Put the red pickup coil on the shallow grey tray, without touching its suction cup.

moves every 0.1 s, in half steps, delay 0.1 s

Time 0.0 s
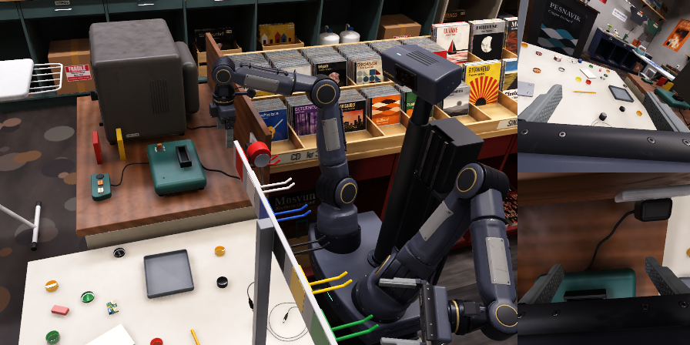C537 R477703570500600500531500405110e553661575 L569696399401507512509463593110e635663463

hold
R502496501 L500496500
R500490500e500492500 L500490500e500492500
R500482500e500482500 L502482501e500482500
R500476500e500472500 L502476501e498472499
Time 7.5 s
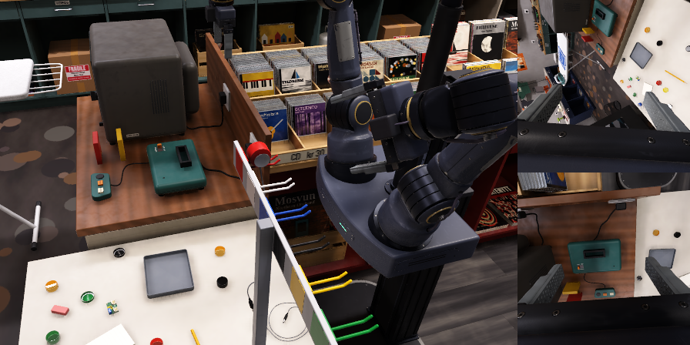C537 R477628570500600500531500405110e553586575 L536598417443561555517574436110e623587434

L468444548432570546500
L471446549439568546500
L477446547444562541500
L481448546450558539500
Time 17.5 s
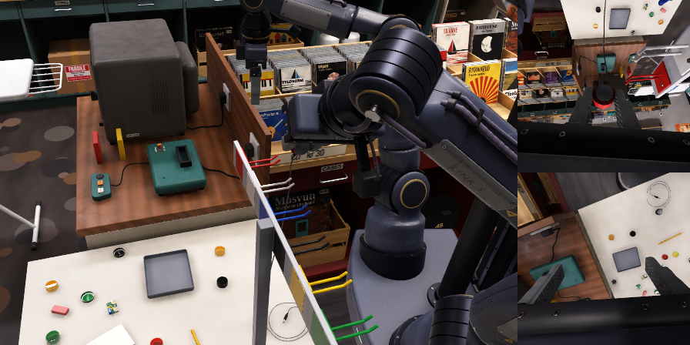C537 R500628506500600500505500400110e575586490 L519588388471574561405481477029e600588333

L550544552490518521500
L547556560488520525500
L543562564488520527500
L537568565486522529500
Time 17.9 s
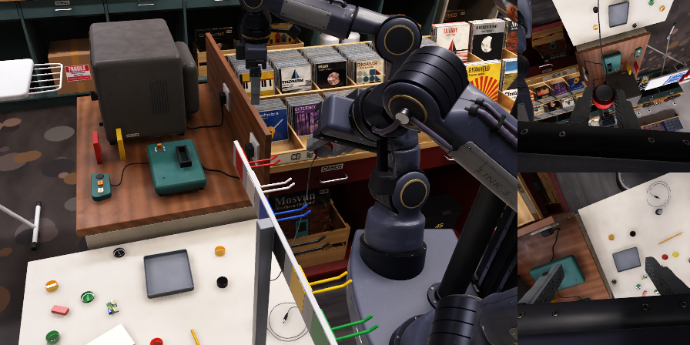C537 R500628506500600500505500400110e575586490 L529598400467573559407464492029e609591329

L533574567486522529500
L529576570486522527500
L523572568484522527500
L515570565484522527500
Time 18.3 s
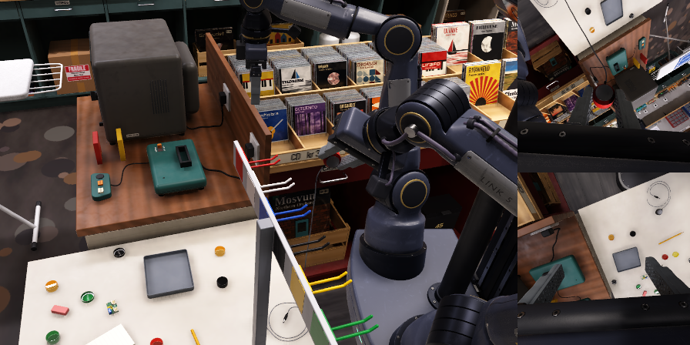C537 R500628506500600500505500400110e575586490 L535614415461572557416446511029e610592327

L509568565484522527500
L501562562482520525500
L491556559482520525500
L481552557482522527500
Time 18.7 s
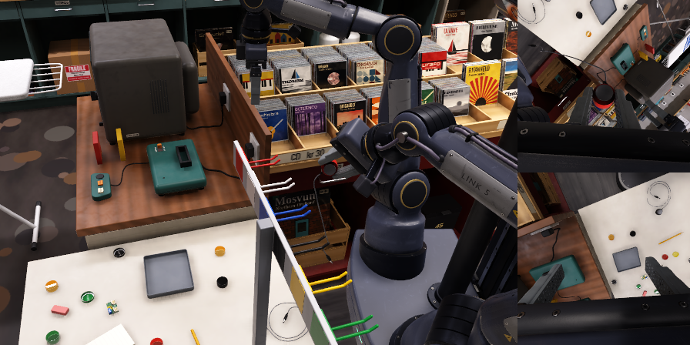C537 R500628506500600500505500400110e575586490 L536628428456572554431434531029e601588331

L472546554482520525500
L460540551480520524500
L448534548480520524500
L438528545480520524500
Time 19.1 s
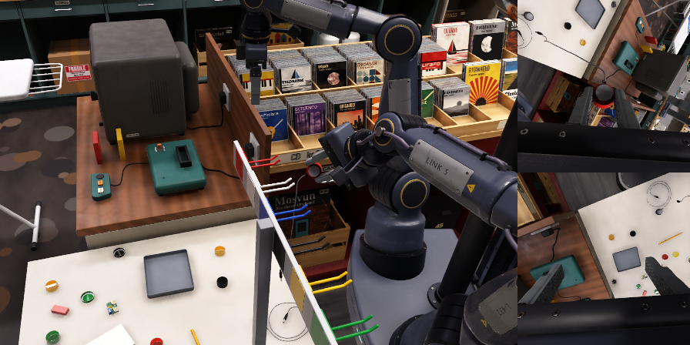C537 R500628506500600500505500400110e575586490 L529638440451571551450429550029e586585340

L430526543478520524500
L425522540478520524500
L419518538478520524500
L413516535476520524500
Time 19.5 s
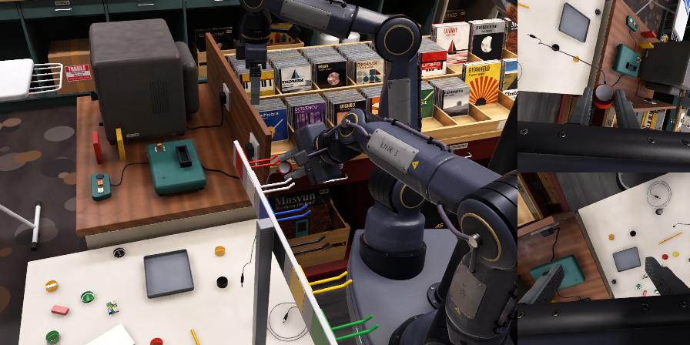C537 R500628506500600500505500400110e575586490 L513644450447570548471432568029e569585351

L409514533476518522500
L405512533476518522500
L403512532476520522500
L405514531476520522500
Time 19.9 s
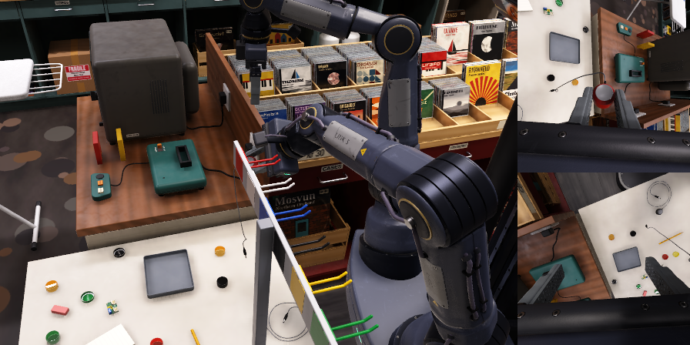C537 R500628506500600500505500400110e575586490 L494647458443569543493443582029e555590363

L407516531474518522500
L412520527472518522500
L420522524472518520500
L428528518472520520500
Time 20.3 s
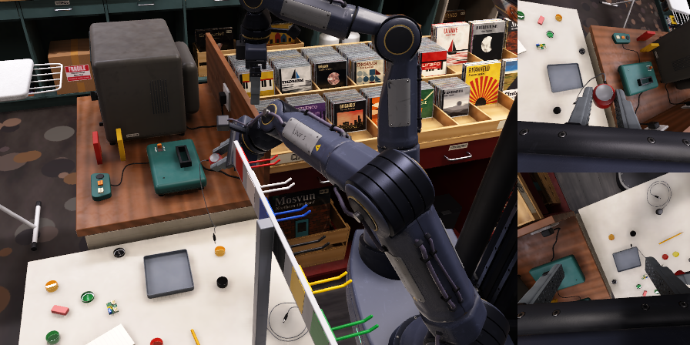C537 R500628506500600500505500400110e575586490 L475652465438568539513460591029e543598374

L439536513474520518500
L449544510474520518500
L461550507477518516500
L474558504479516512500
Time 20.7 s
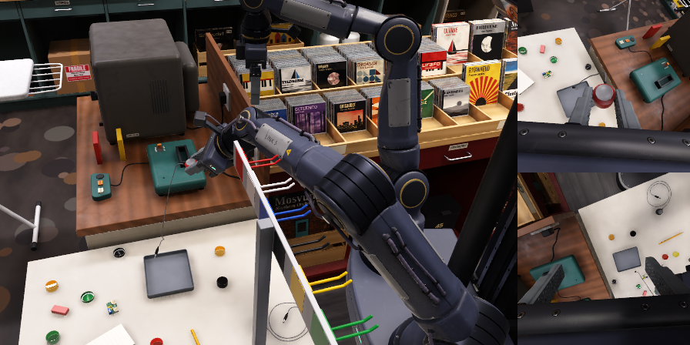C537 R500628506500600500505500400110e575586490 L462660469435568535530481593029e536605381

L480562498481514511500
L488568495483514509500
L495574492487512507500
L495576484492508505500
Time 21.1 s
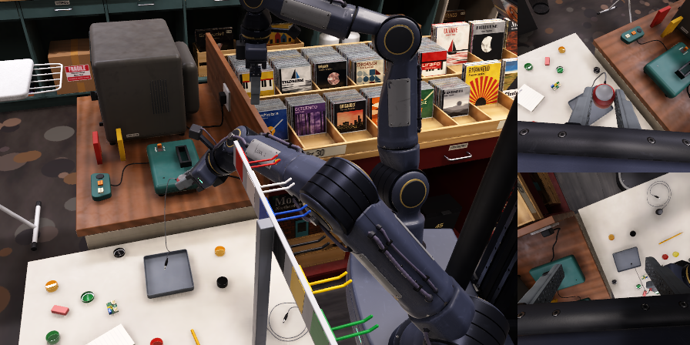C537 R500628506500600500505500400110e575586490 L458674469434567533541496591029e533609385

L492576477494506504500
L490578473
L486578475
L480578478
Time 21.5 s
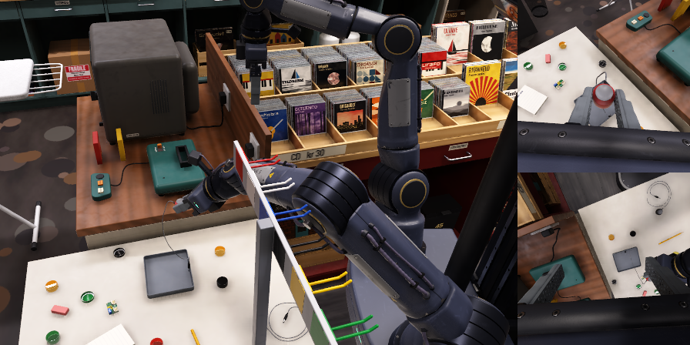C537 R500628506500600500505500400110e575586490 L456691465434567532544500590029e530613387

L471576484
L470578496
L473576508e472560528
L479576514e474564530
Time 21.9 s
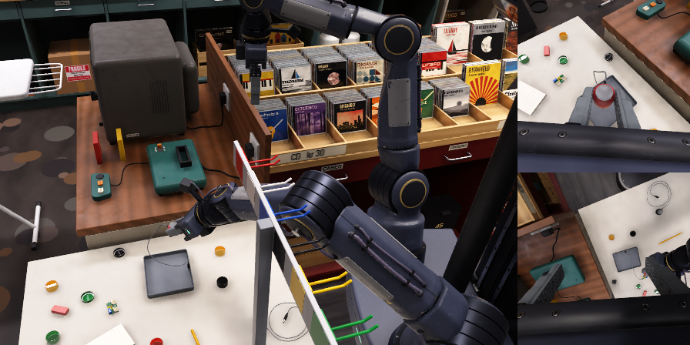C537 R500628506500600500505500400110e575586490 L450708463434568532544500590029e525624392

L487574515e480560530
L503576516e487556533
L519576520e491552533
L527566518e494546528
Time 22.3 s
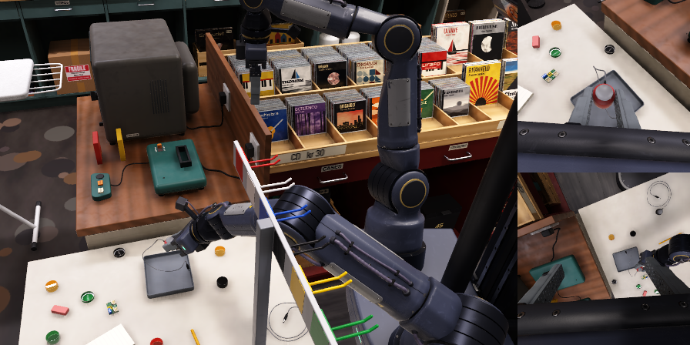C537 R500628506500600500505500400110e576586490 L448723466434568532544500590029e522633397

L531560513
L536554507
L536546503
L532536499
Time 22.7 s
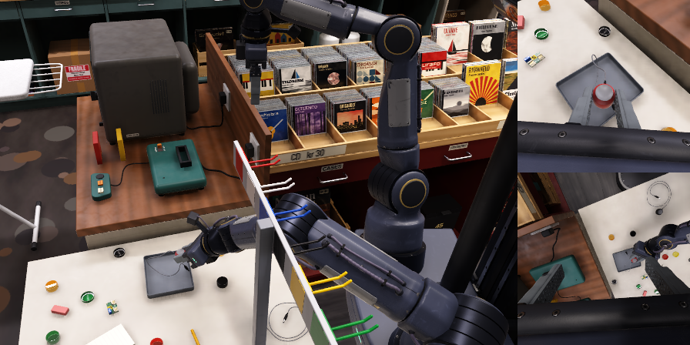C537 R500628506500600500505500400110e575586490 L454737470434567533544500590029e521642402

L529528494
L522520496
L516514497
hold
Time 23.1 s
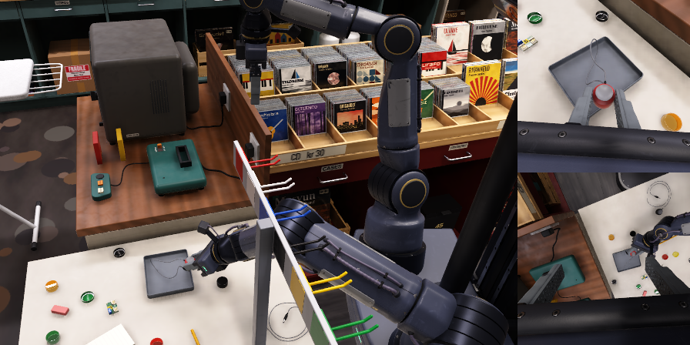C537 R500628506500600500505500400110e575586490 L460743469434567532544500590029e520645403

hold
hold
hold
hold
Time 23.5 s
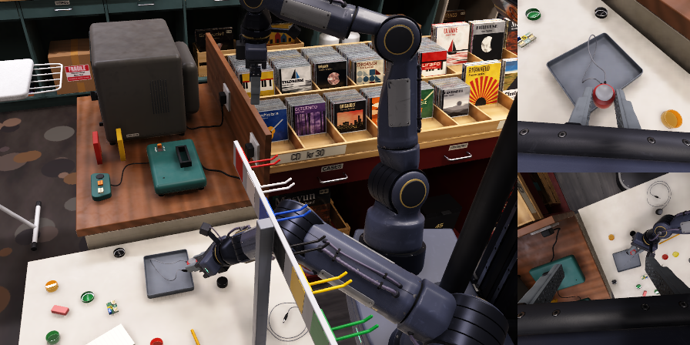C537 R500628506500600500505500400110e575586490 L460744469434567532544500590029e520645403

hold
L500498496
hold
hold
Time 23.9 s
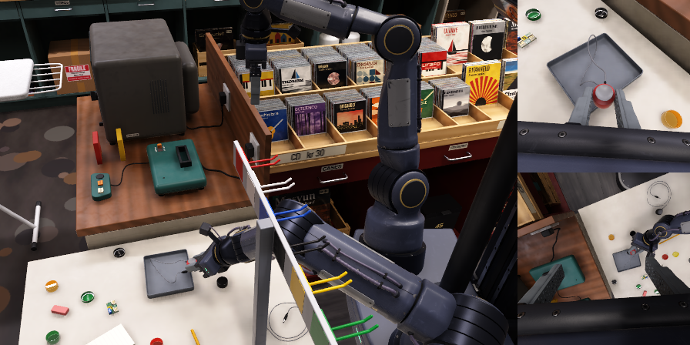C537 R500628506500600500505500400110e575586490 L460744469434567532544500590029e520645402

hold
hold
hold
hold
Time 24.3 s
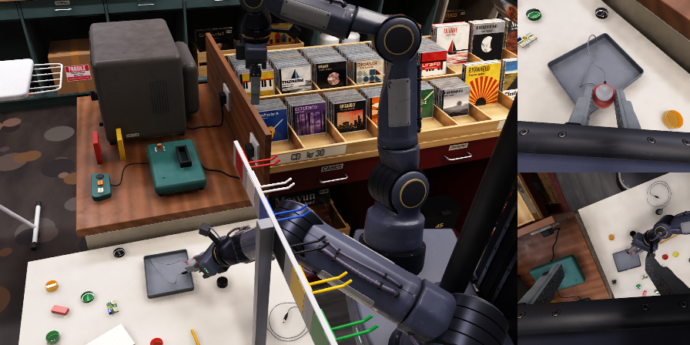C537 R500628506500600500505500400110e575586490 L460744469434567532544500590029e520645402

hold
hold
hold
L487504509500500502500
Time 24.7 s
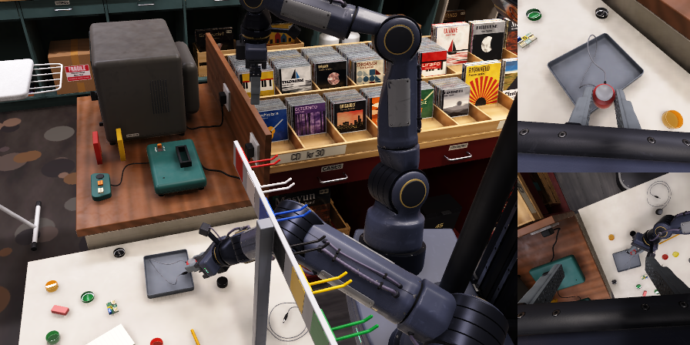C537 R500628506500600500505500400110e575586490 L460744469434567532544500590029e520645402

L471512518
L460520525
L452522528
L449524532
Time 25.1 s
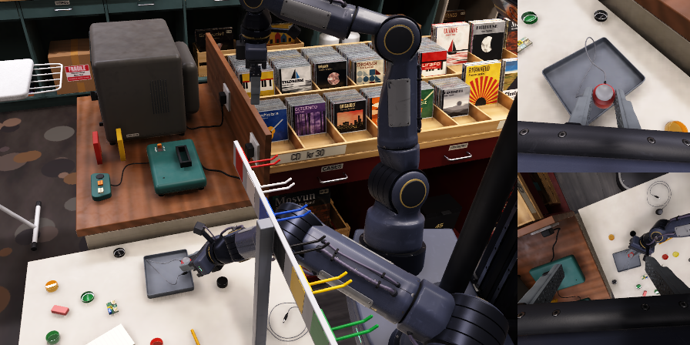C537 R500628506500600500505500400110e575586490 L453747473433567532544500590029e521653408

L449524530
L460522525502498502500
L471522518
L483520509
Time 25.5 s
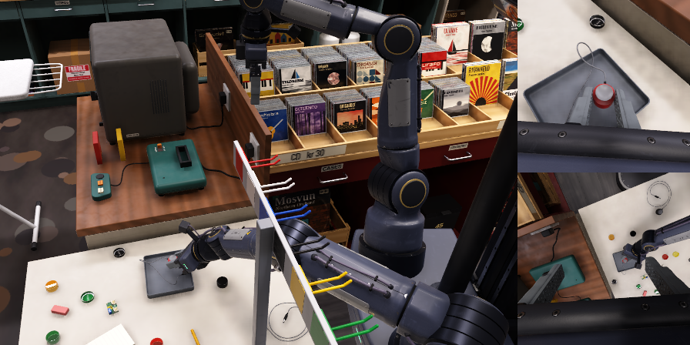C537 R500628506500600500505500400110e576586490 L443752479433567532543500590029e522668411

L492518501
L498516500
L500516498
L502510498
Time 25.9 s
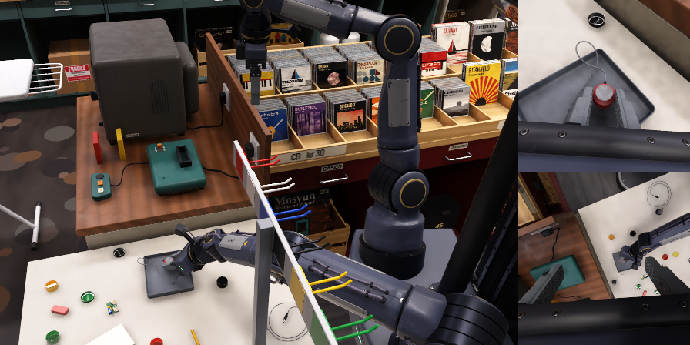C537 R500628506500600500505500400110e576586490 L441757480432566532543500590029e523675411

hold
hold
hold
hold
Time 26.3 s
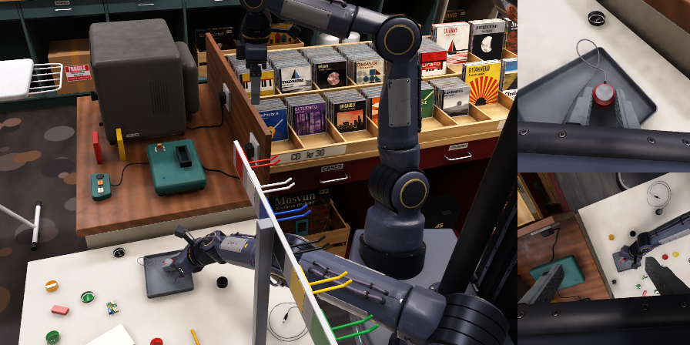C537 R500628506500600500505500400110e575586490 L441757480432566532543500590029e523675411

L504502498500500498515
hold
hold
hold
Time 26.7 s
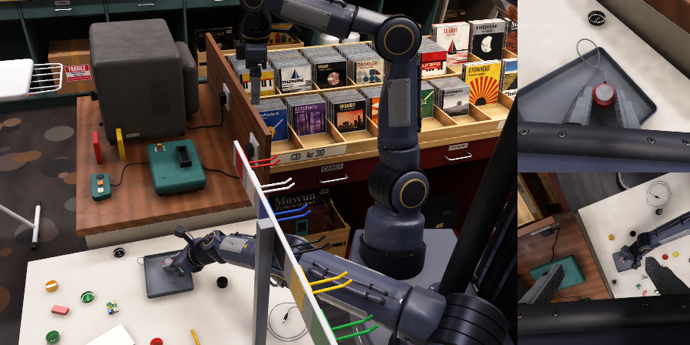C537 R500628506500600500505500400110e575586490 L441757480432566532543500590029e523675411

L504502496
hold
hold
L506480496
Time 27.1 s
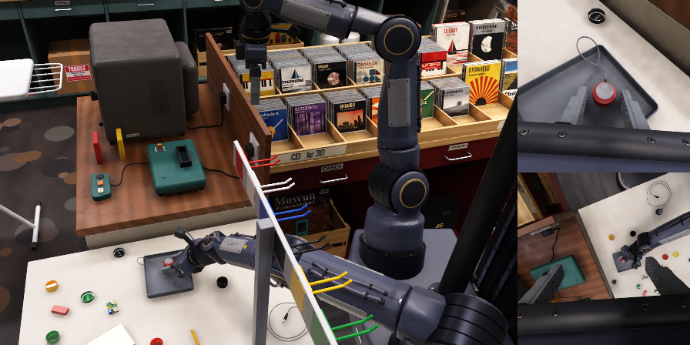C537 R500628506500600500505500400110e575586490 L441758480433567532543500590044e523675411

L512460495
Re498500500 L519440491e491424491
L525430488e495412490
L531418482e499400484
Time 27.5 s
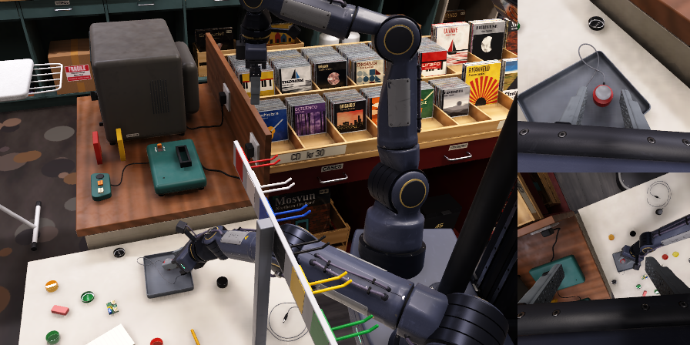C537 R500628506500600500505500400110e576586490 L443749479433566532543500590044e521661410

L538410481e506394480
L535424483e508414481
L527444486e509440487
L517470491e505470490
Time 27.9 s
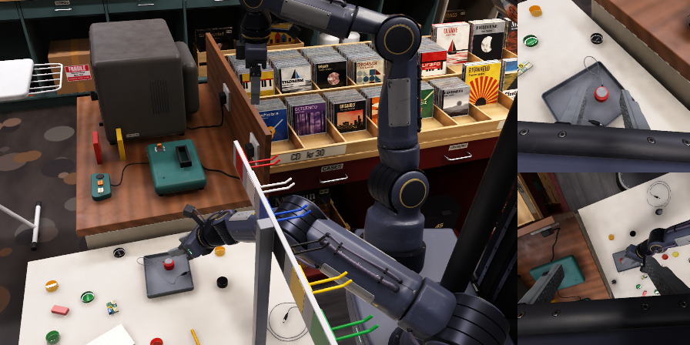C537 R500628506500600500505500400110e576586490 L450733476433566532543500590044e523642406

hold
L504496496
hold
L502498498
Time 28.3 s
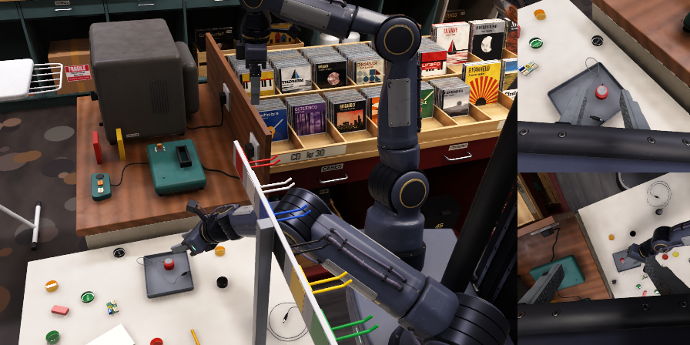C537 R500628506500600500505500400110e575586490 L451730476433567532543500590044e523641406

hold
hold
hold
hold
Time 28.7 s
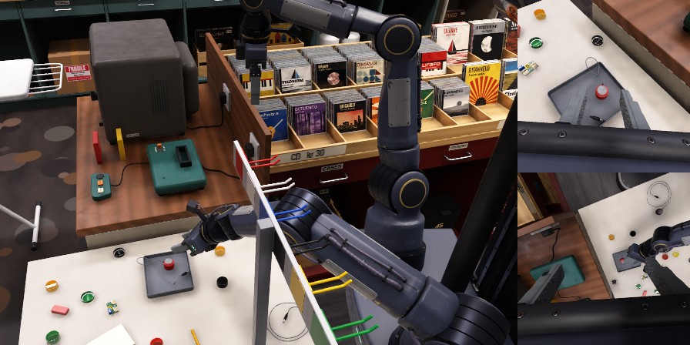C537 R500628506500600500505500400110e575586490 L451730476433567532543500590044e523641406

hold
hold
hold
hold
